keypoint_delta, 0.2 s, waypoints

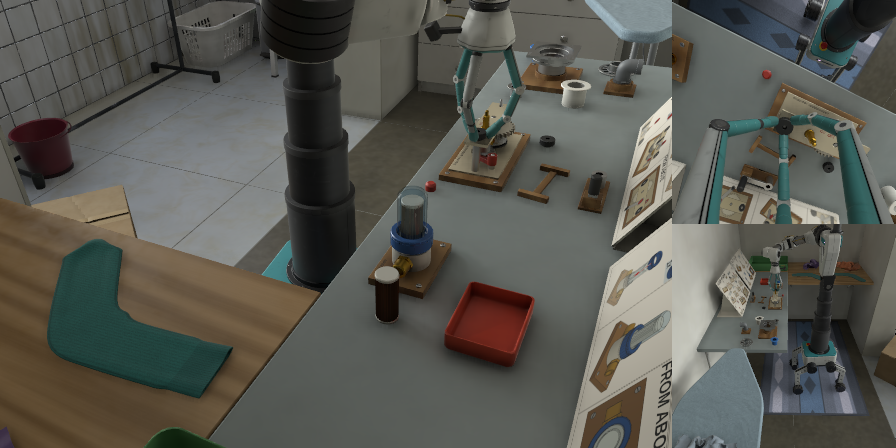R 212 467 946, 0 100 0, 53 0 85, 20, tips 0 -16 198, 15 9 198, -15 8 199. Base. Camera 1377, -3 56 83, 100 5 0

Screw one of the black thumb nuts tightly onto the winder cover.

R499496501509499508494499489i500500500m499500501
